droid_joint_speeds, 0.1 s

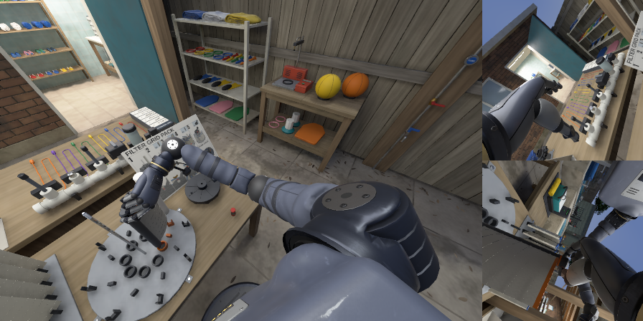R joints 41 14 -35 86 103 -86 -143, 489 63 1035, 26 90 -36, -96 27 -3, 2, tips 15 43 121, 14 74 123, 6 45 63, -10 43 56, -22 42 51. L joints 62 39 -33 76 61 -53 -18, 750 290 1154, 50 -4 -87, -75 49 -45, 96, tips 15 12 123, 21 -106 124, 4 -106 125, -13 -107 122, -28 -104 102. Torso joints 750. Base. Head -40 46. Camera 112 -52 1463, 53 -45 -72, -64 -77 0

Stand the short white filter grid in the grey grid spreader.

[-0.11, 0.03, -0.03, 0.04, -0.08, 0.08, 0.03, 1.00, 0.000, 0.000, 0.000, 0.000, 0.000, 0.000, 0.000, 0.000, 0.000, 0.000, 0.000, 0.000, 0.000, 0.000, 0.000, 0.00, 0.00, 0.00, 0.01, -0.01, 0.00, 0.01, 0.00, 0.000, 0.000, 0.000, 0.000, 0.000, 0.000, 0.000, 0.000, 0.000, 0.000, 0.000, 0.000, 0.000, 0.000, 0.000, 0.000, 0.000, 0.000, 0.00, 0.00, 0.00]
